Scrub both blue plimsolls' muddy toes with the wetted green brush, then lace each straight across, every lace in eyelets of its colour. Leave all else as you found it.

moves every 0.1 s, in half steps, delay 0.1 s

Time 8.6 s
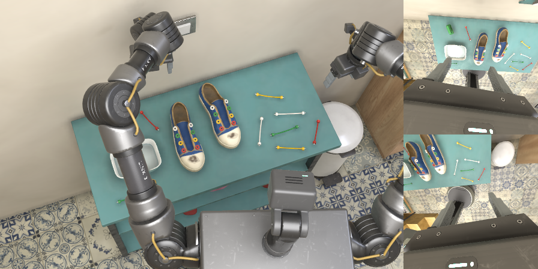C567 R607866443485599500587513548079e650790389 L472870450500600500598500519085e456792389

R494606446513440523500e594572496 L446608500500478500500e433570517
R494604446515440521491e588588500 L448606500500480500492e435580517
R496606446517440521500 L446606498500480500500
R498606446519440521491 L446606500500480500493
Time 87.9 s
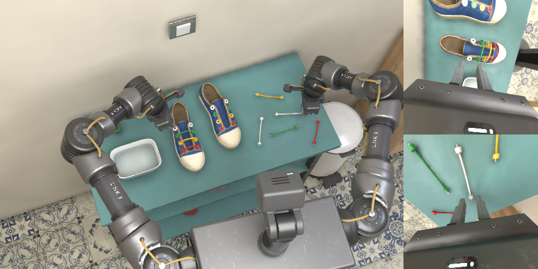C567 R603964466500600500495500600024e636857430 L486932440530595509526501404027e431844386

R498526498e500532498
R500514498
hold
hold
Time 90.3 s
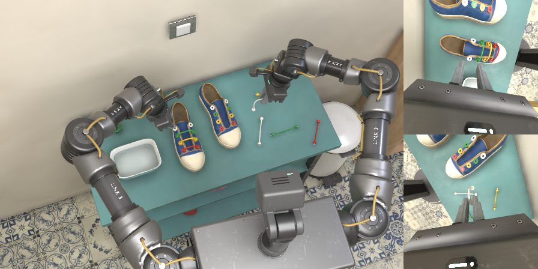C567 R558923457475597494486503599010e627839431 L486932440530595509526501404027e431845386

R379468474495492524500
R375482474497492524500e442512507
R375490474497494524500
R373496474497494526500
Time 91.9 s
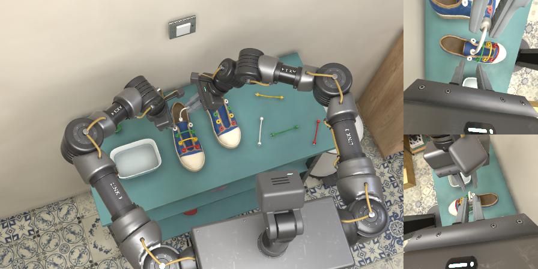C567 R499915444441579484474500597010e598850433 L486932440530595509526501404027e431845386

hold
hold
hold
hold
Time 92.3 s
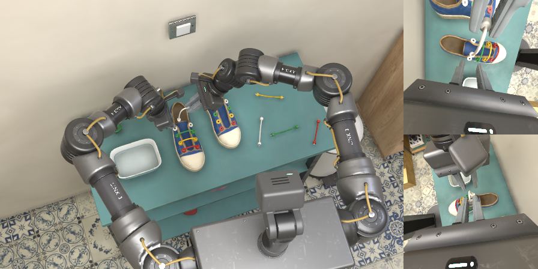C567 R499915444441579484474500597010e598850433 L486932440530595509526501404027e431845386

hold
L514500503502500500497e508496506
L526500507504500500500e514494509
L532500509506500502500
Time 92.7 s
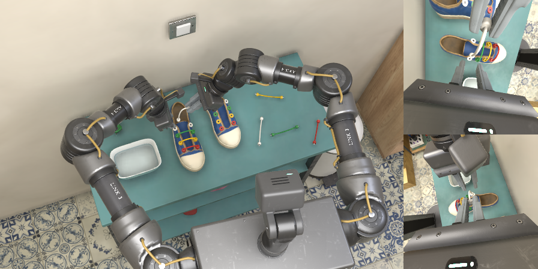C567 R499915444441579484474500597010e598850433 L487932440530595509526501404024e432844387

L528500509506500502500
L518498505
hold
hold
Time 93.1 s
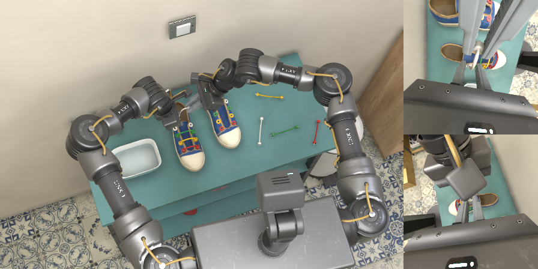C567 R499915444441579484474500597010e598850433 L492933442529595512526504404024e434844389

L500500500500500500476
hold
hold
hold
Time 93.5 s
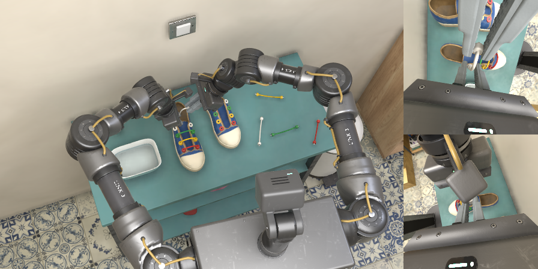C567 R499915444441579484474500597010e598850433 L492933442529595512526504404011e434844389

R500502498 L500496500500500498500
R500514498500500504500 L498488500500500494500
R500530498498500506500 L498478498502500490500
R500542500498500510500 L498468498501500486500
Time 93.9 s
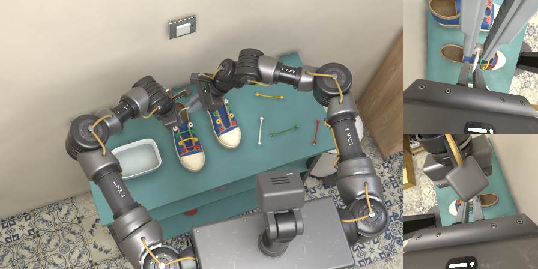C567 R499916444440579484474500597010e599851433 L492932442531594512526504404010e434844388

R500544502498500510500 L500464498501500482500
R502548500498500510500 L500462498501500482500
R502546500496500510500e512538499 L500464498499500482500
R500542498498500510500 L500468498499502484500
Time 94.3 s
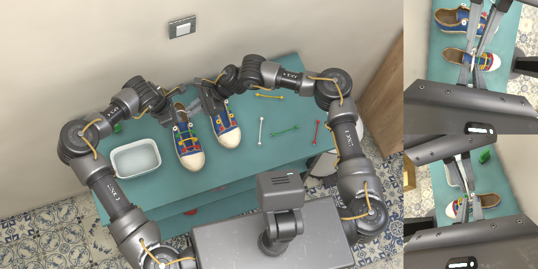C567 R499925444436574483474500597010e601859433 L491925442540591513527502404010e428844384

R500532500498500508510 L498474500499502488500
R500520500
L500494500
hold
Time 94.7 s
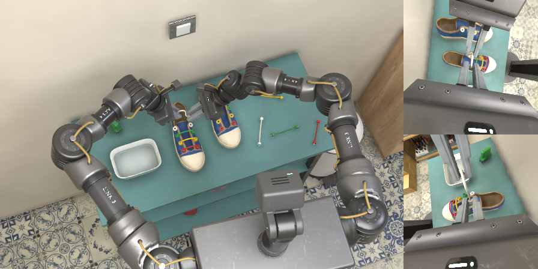C567 R499931444432571481474500596017e603865432 L491920442548587513526500403010e425843382

hold
R504502500502500492500
R506502500505500482503
R508502502509500474500
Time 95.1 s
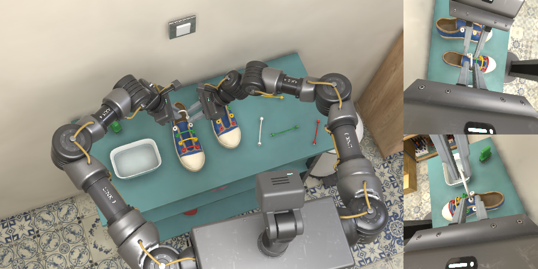C567 R500932444434573482474500597023e601863432 L491920441548587513526500403010e425843382

R508502502509500468500
R510504504508500464500
R512502503510500463504
R514502503510500463500
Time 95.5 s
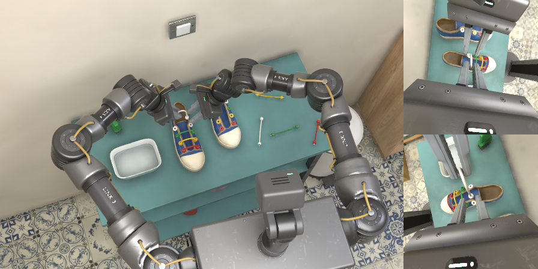C567 R501932444448584486474500596023e593856432 L491920441548587513526500403010e425843382

R512502503510500465500
R510502502507500470500
R508500500505500478500
R504498502503500488500
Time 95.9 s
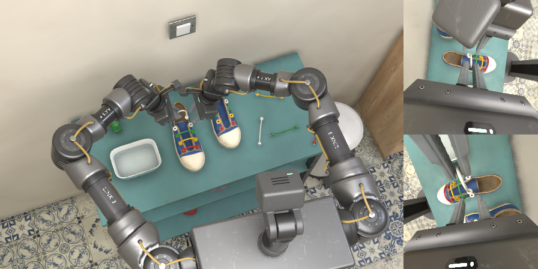C567 R503933445469595492474500596027e581849428 L491920441548587513526500403010e425843382

hold
R502500502
hold
hold
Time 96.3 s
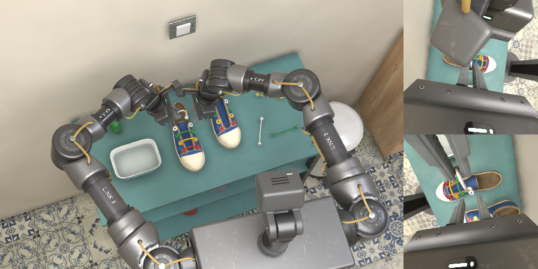C567 R504933445474596493474500596027e577848427 L491920441548587513526500403010e425843382

R486500497498500500497
R472500493
R466498492496500500500
R470498495
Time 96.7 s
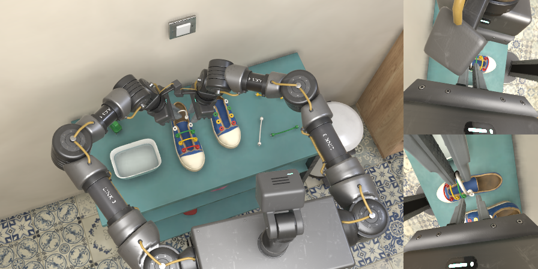C567 R502933445474596492473501596024e574848426 L491920441548587513526500403010e425843382

R482498497
hold
hold
R500500500500500502476
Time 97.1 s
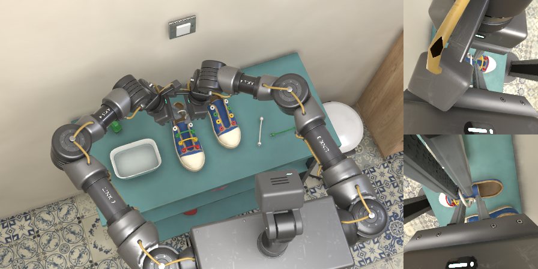C567 R498933444474596491474502596024e570849424 L491920441548587513526500403010e425843382

hold
hold
hold
R502502500 L500502500502500498500
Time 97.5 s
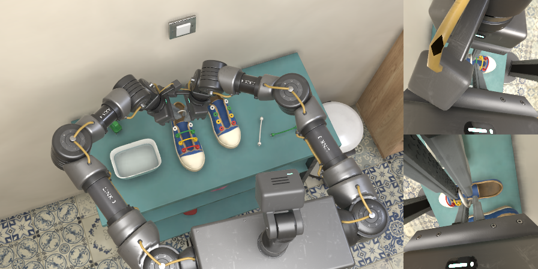C567 R497933444473596491474502596010e570849424 L491920441548587513526500403010e425843382

R506508500500498510500 L496516498506500492500
R510516502501498520500 L490536494511500487500
R516522501499498532500 L486552495515500481500
R520524503500496538500e614548531 L486560495517500479500
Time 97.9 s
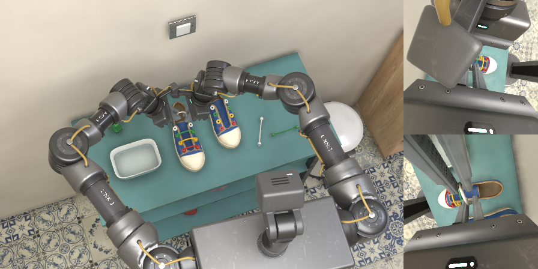C567 R498934444468594491473500596010e576851427 L490923441551584516526502403010e422847379

R522526501502496542500e615554527 L484562493519500477500
R522526501504498542500e609562517 L484560493519500477500
R520524499504498540500 L484556493519500479500
R518524501502498534500 L488552497515500483500
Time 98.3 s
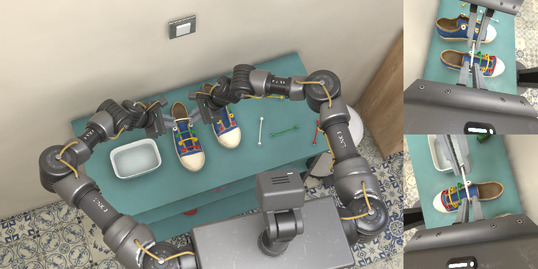C567 R502939445445583491472491596010e597861432 L487935440563574525526510404010e414861371

R508524502501498524500 L496542500510500490500
R500526502501500514500 L502532502506500494500e504524500
R496518500 L504516502
L502506500
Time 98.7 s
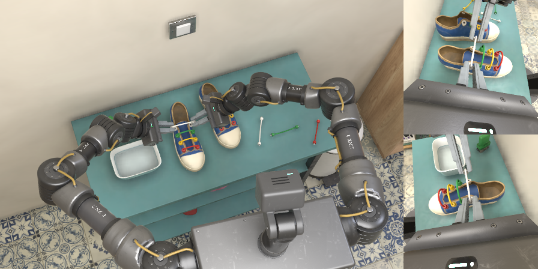C567 R504944445431572491473485595010e607872431 L486944440569566530527515405010e412870368

hold
hold
hold
R500486500 L500484500
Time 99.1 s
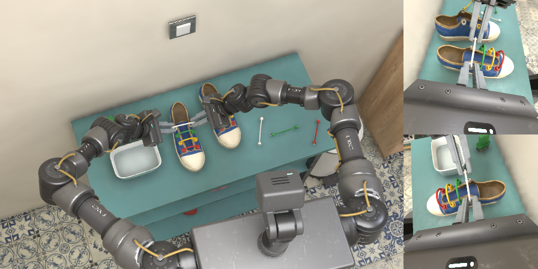C567 R503945445431572492473485595010e607872431 L487944440569566530527515405010e412870368

R498470500 L500472500
R490458498500500496500 L496468498496500500500
R482458495497500488500 L492474496492500500500
R474456493495500484500 L488478497490502500500
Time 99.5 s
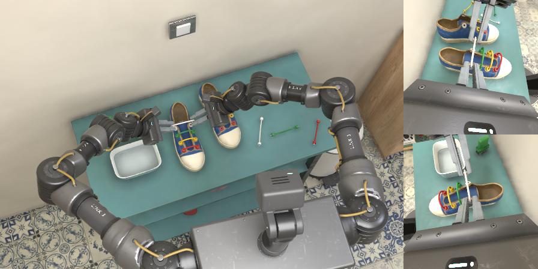C567 R503940445431572492473486595010e607869432 L486941440569566530528514405010e412868367

R472456493493500482500 L486478499490502500500
R472454493495502482500 L488478499488500501500
R472454493495502482500 L490474496488500501500
R474454493495502482500 L490476496490500502500
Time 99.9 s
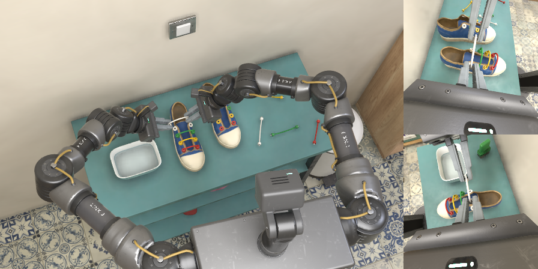C567 R498932443440579489472492596010e597860432 L484936439569568525527508404010e411864368

R474452493495500484500 L488476497490500502500
R474458493495500484500 L488482499490500500500
R478464495497500486500 L492486498492500500510
R486478497 L496492500
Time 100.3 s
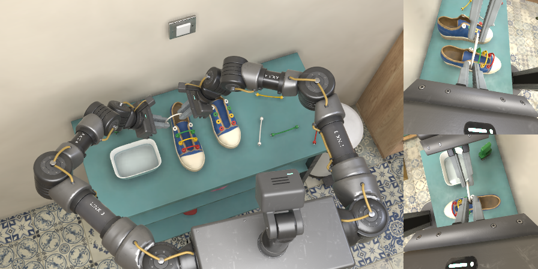C567 R493923442448585487472498596010e586851430 L482932439568570520527501404010e412860369

hold
hold
L502500500500500502500
L498502498496500510500
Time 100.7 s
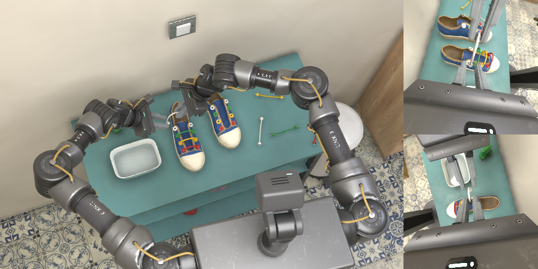C567 R491920442452587487473499596010e582848429 L481931439568571519527500404020e412859369

L496502498495500520504
L494502498491502530500
L494504498490500537503
L492504498490500539500e540448540
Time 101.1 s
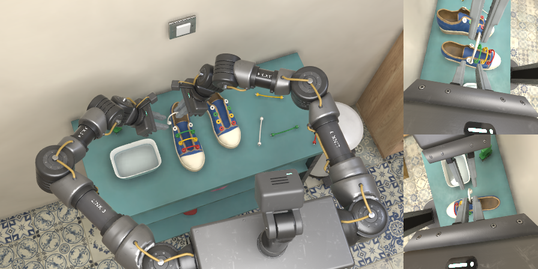C567 R491920442452587487473499596010e582848429 L480931438560579516527500404024e414855372

Re502494502 L492504496490500539500
L490502496492500534500
L492498498493500526500
hold
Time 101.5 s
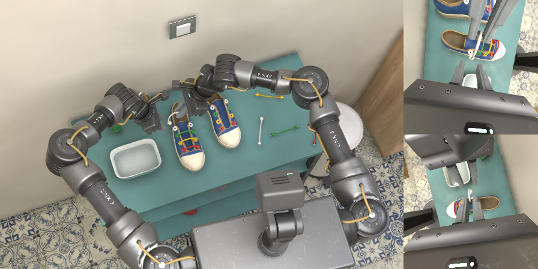C567 R491920442451586487472499596010e582847429 L479932438539592511527500404027e422845380

L498500500498500506500
hold
hold
hold
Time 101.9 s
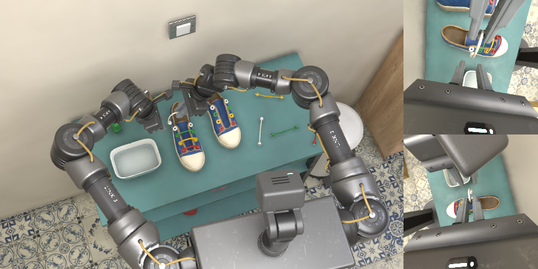C567 R491920442452586487472499596010e582847429 L478932438532594509527500404027e425843382

hold
hold
hold
hold
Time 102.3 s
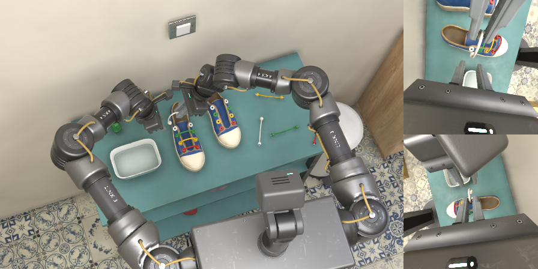C567 R491920442452586487473499596010e582847429 L478932438532594509527500404027e425843382

hold
L504500500500500492500
L510502502501500482500
L514504501503498470500
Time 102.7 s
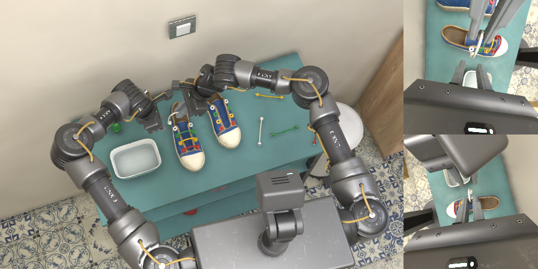C567 R491920442452586487473499596010e582847429 L478932438533594509527500404027e425844382

L514504503502498464497
L516504503502498460500
L518502505504498460500
L516502503504498462500
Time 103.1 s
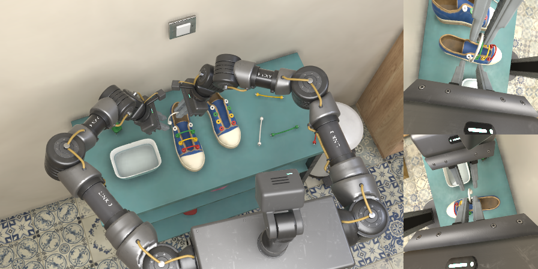C567 R491920442452586487473499596010e582847429 L481933439553584511527495404024e419852377

L514500503502498466500
L510500504503498472500
L506500502501500480500
L504500502501500488500
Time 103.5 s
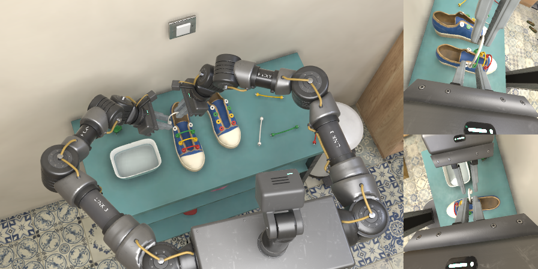C567 R491920442452586487473499596010e582847429 L484933439570570513527490404024e415861373

hold
hold
L500498500
L500498500500500500476
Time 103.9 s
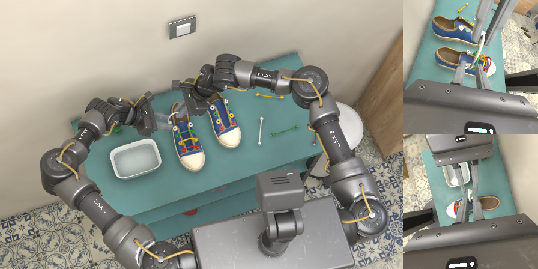C567 R491920442452586487473499596010e582847429 L484933440574566513527490404024e415863372

hold
L500500500
hold
R506508500500500502500 L502504500502500500500
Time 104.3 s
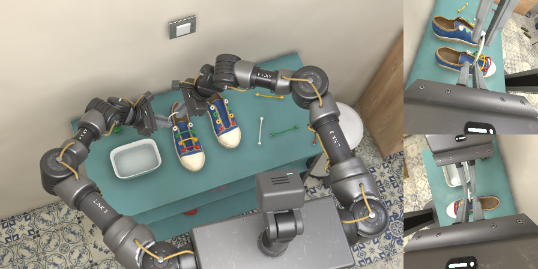C567 R491920442452586487473499596010e582847429 L484933440574566513527490404010e415863372

R518526503500500508500 L502510498508500502500
R528544507503500514500 L504518498514500503500
R536554508505500520500 L504524498520500507500
R540558508507498522500 L506528498522500507500
